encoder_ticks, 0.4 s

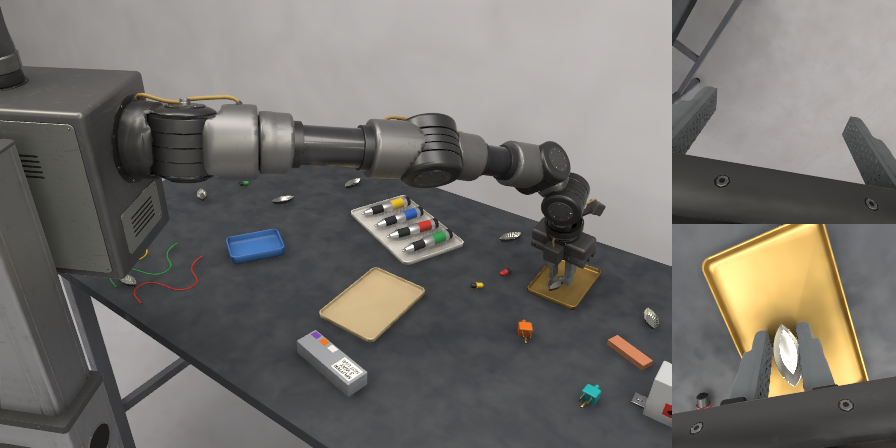R joints 74 71 -126 25 -38 39 -73, 362 -884 23, 21 -14 -97, -58 -81 0, 23. L joints -39 133 30 111 -62 24 142, 468 426 241, 0 0 -100, 0 100 0, 110. Torso joints 786. Base. Camera -710 -643 796, 83 17 -54, 19 -98 -2
2896,2851,617,2334,1612,2488,1214,23,1609,3565,2393,3309,1341,2325,3669,110,786,0,0,2048

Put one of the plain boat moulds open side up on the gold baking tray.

2887,2848,618,2329,1620,2492,1220,36,1609,3566,2393,3309,1341,2325,3669,110,786,0,0,2048
